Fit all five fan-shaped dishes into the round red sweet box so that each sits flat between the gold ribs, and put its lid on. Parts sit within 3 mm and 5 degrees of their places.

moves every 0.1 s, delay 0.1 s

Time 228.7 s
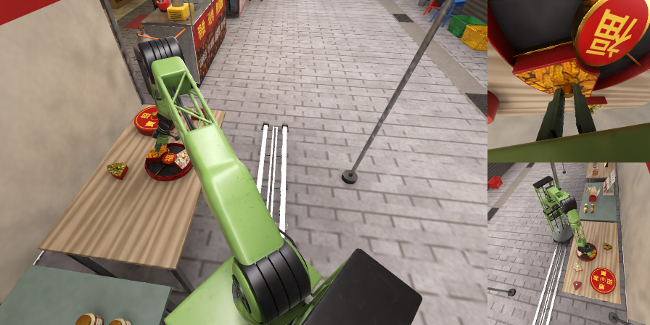C549 R374741476453586483533499406017e435590431

R500504500
hold
hold
hold
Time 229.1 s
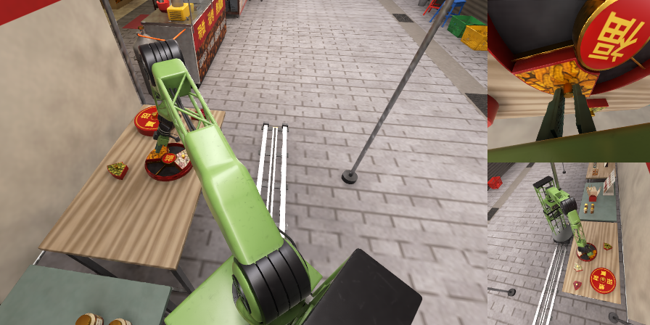C549 R374743477453586483533500406017e434592431

R500500500500500500522
hold
hold
hold
hold
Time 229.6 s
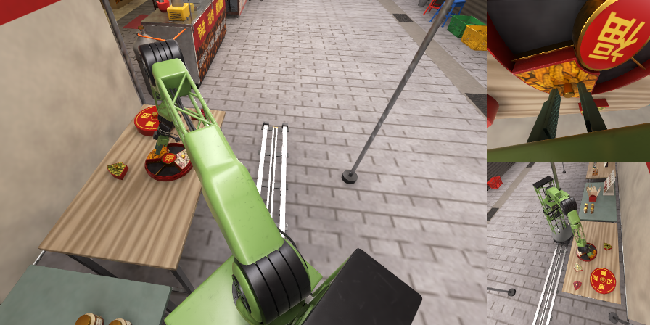C549 R374743477453586483533500406038e434592431

hold
R500498500
R500494500
R502486501
R505476502
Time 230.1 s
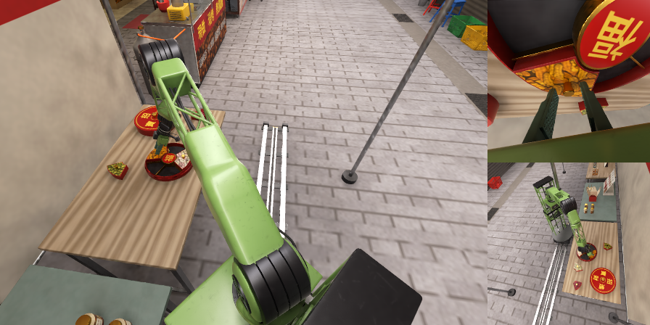C549 R374742477453586483533500406039e435591431

R509469503
R513467504
R513474504
R509484503
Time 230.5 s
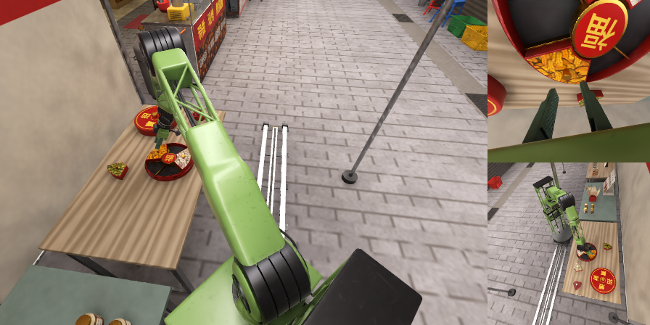C549 R378729478452586483533500405039e440579429

R503493502
R501497501
hold
hold
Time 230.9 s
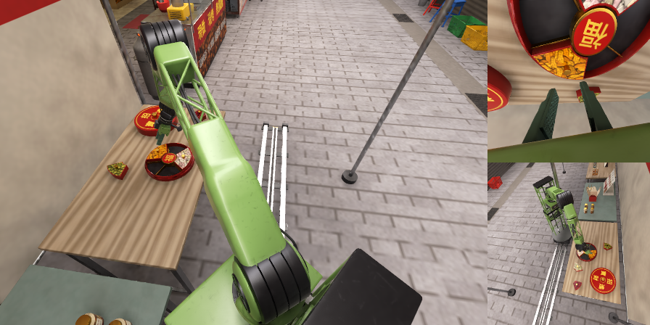C549 R380726479453586483533500406039e441577429

hold
B503496500
B511486500
R500501501 B521474500
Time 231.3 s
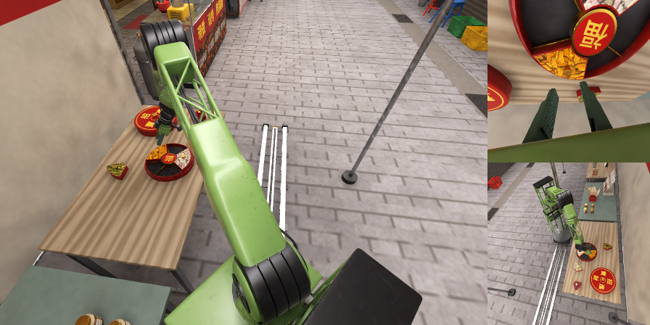C549 R380725479453586483533500406039e441577430

B528465500
B530462501
B526466501
B518477500
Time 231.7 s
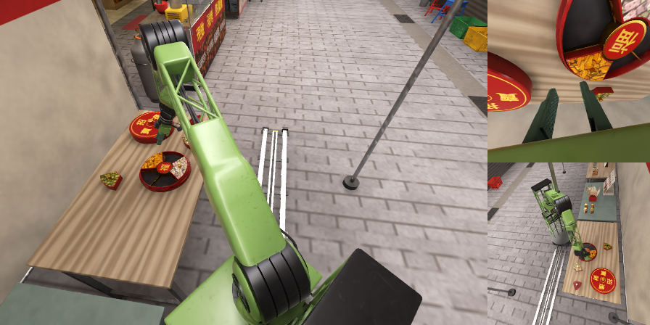C549 R380726479453586483533499406039e441577429

hold
hold
hold
hold
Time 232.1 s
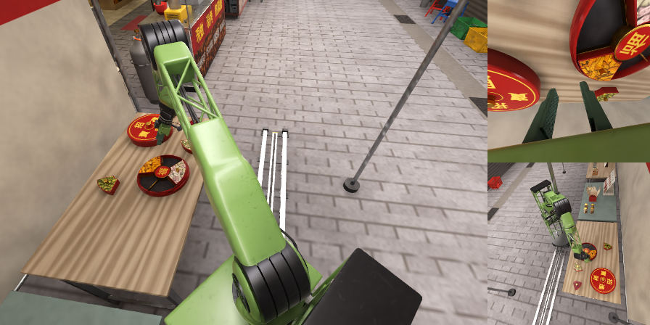C549 R380725479453586483533500406039e441577429

hold
hold
hold
hold
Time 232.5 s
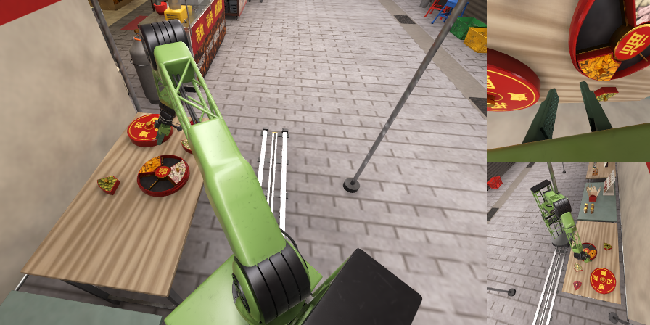C549 R380726479453586483533500406039e441577429

R497500497
R493500493500499500500
R485500485500498500500
R477500477500497500500
R471500470500496500500
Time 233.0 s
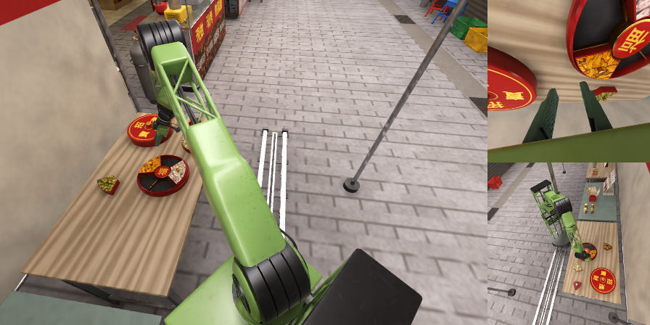C549 R377726475453586482534499406039e438577427

R468500467500495500500
R467500466500495500500
R467501466500495500500
R468504466500495500500
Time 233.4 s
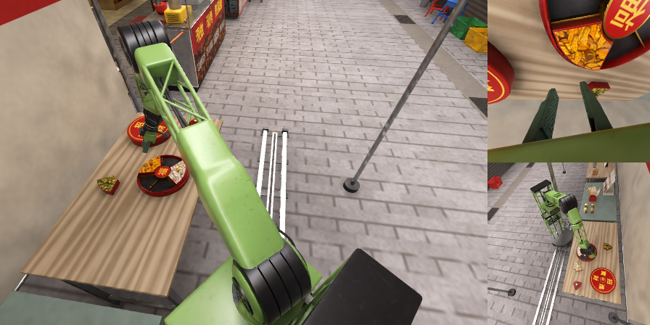C549 R362726460454586479541500409039e425575418

R468507467500495500500
R467511467500495500500
R467514467500495500500
R468516467500495500500
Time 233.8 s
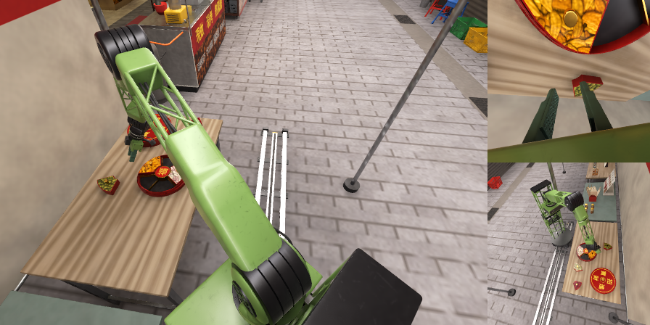C549 R348729446456587476548500412039e413578411

R469515468500496500500
R474512473500497500500
R480510480500497500500
R488506488
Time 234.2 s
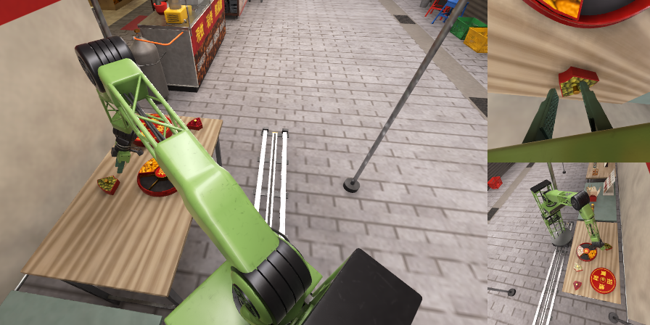C549 R336735433458587473553500415039e403582405

R495503494
hold
hold
hold
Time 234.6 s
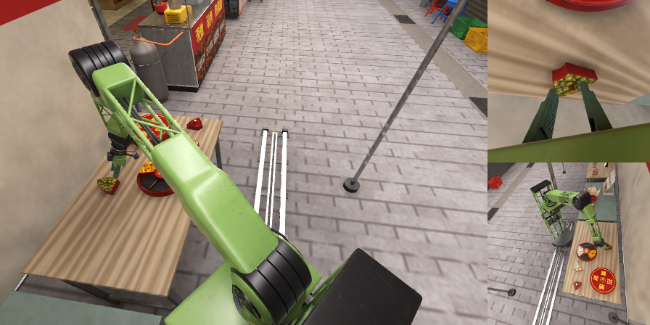C549 R333737431458587473554500416039e402583404

R495502497
R489505493500499500500
R481510487
R477514485
R479516485
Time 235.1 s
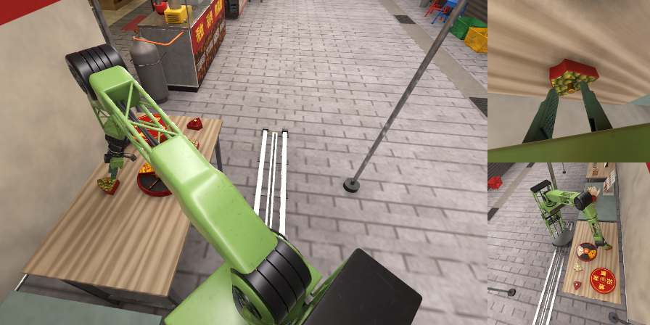C549 R328739427458587473555500416039e396587401

R483515489
R490509494501500501500
R496505497
hold
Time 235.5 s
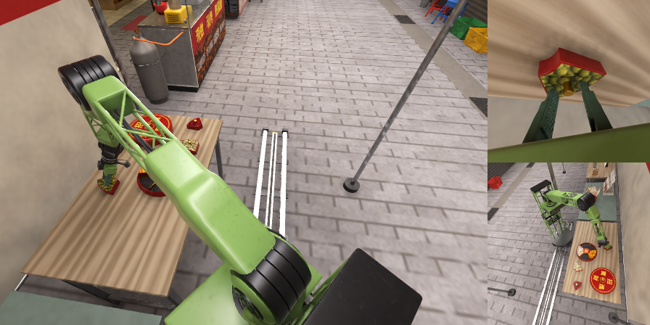C549 R322745423458587473555501416039e393591399

R500501500
R500500500500500500461
hold
R500500500
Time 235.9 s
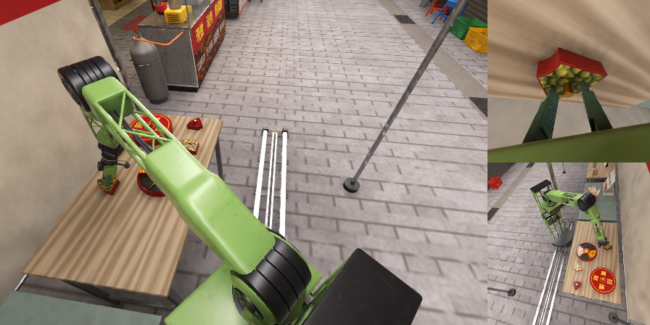C549 R321745423458587473555501416038e392591399

hold
hold
hold
hold
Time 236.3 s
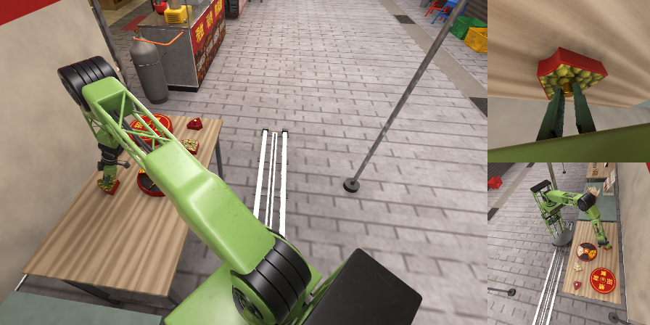C549 R321745423458587473555501416017e392591399

hold
R502495501500502500500
R504489502500504500500
R508481505500508500500
R511475508500513500500
R515472509499517500500
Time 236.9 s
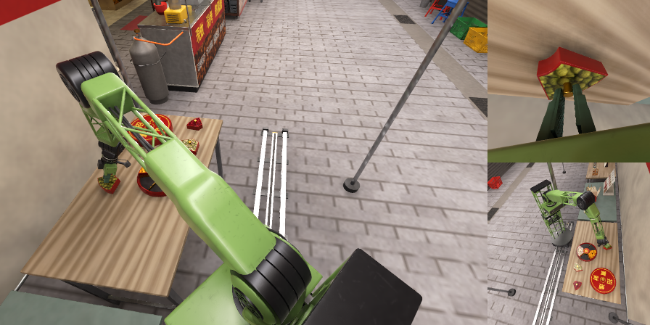C549 R324740424456587477547501412017e396583398

R517472510500518500500
R518476511500519500500
R517481511500519500500
R517489511500519499500
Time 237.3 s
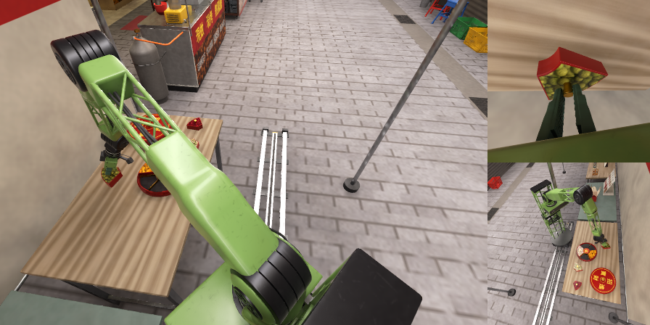C549 R330730428451586488524501403017e400573397

R517496510500519499500
R518499510500519500500
R518500511500519500500
R518500511500519500500
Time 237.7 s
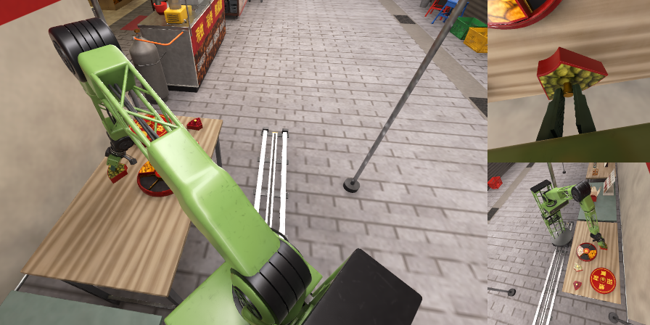C549 R338727433450587502496500400017e404567396

R518500511500519500500
R518500511500519500500
R518500510500519500500
R517499510500518500500
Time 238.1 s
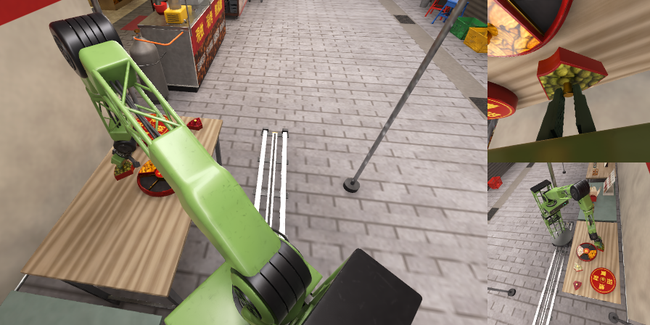C549 R345727437453587516468500405017e405564397

R517499511500518500500
R518499511500519500500
R519500510500519499500
R519500510500519499500
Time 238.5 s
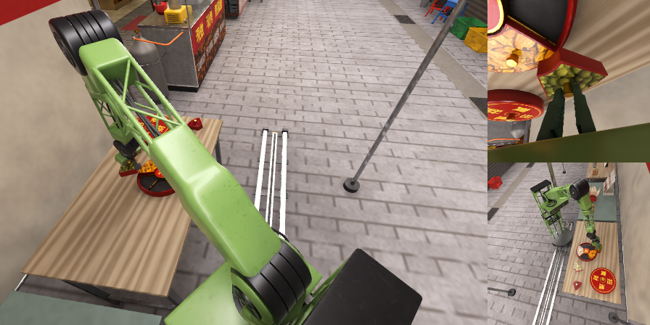C549 R353727442458587528444500417017e406563396

R518500511500520500500
R519500511500520500500
R520500510500519500500
R520500510500519500500
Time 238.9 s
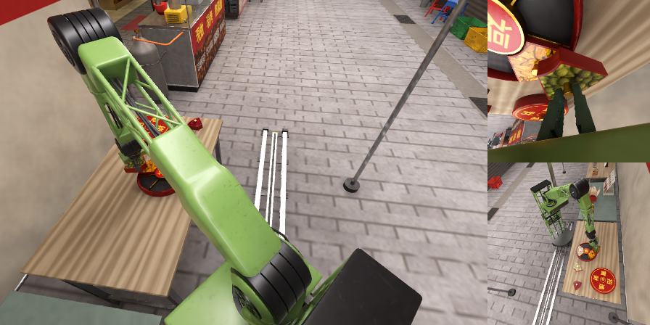C549 R362727447470587539421500439017e407562396

R519500510501519499500
R519499510501520499500
R519500510500520500500
R519500510500519500500
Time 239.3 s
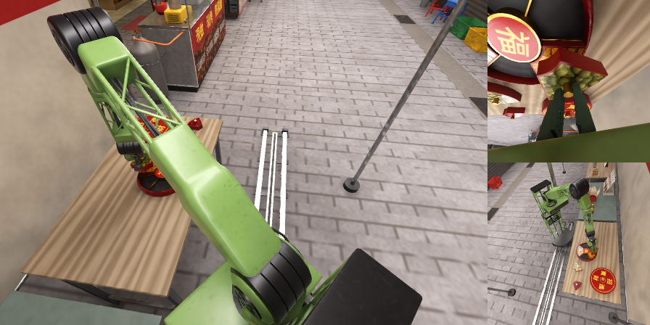C549 R369727451481587546408500461017e407562396

R520500510500519499500
R520499509500519499500
R520500509500519500500
R519500509500520500500
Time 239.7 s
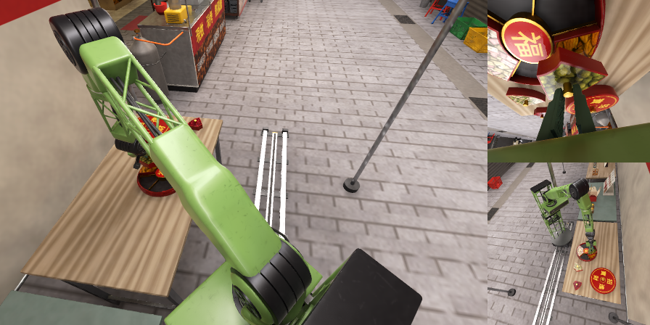C549 R379727455496587549400501492017e407562397

R519500509500520500500
R519500508500519500500
R520500508501519499500
R519503509501519499500
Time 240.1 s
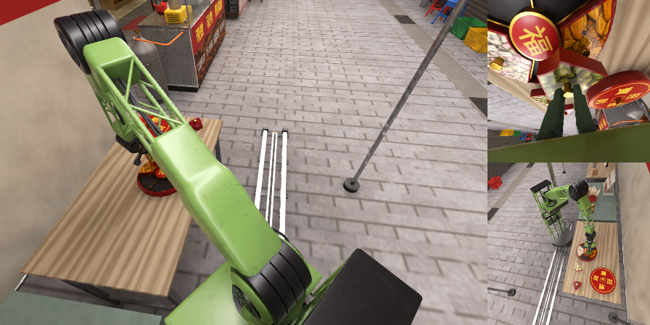C549 R387727459510587548402500520017e408564399

R519507509500519500500
R519509508500518500500
R517510507500517500500
R513508505500513500500
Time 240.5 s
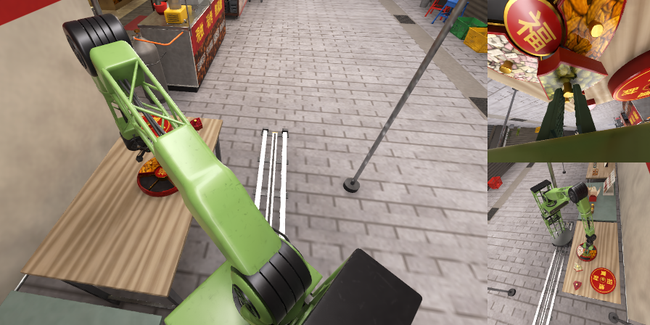C549 R395730463524587544411501546017e409568403

R509505504500509500500
R505502502
R502501501500502499500
hold
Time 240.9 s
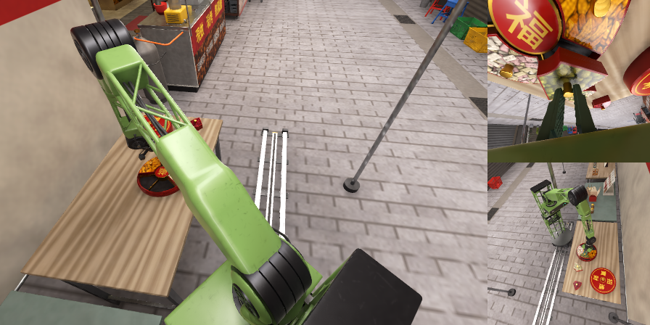C549 R398732464528587541417501556017e410570405

hold
hold
R499501500501499501500
R498504500
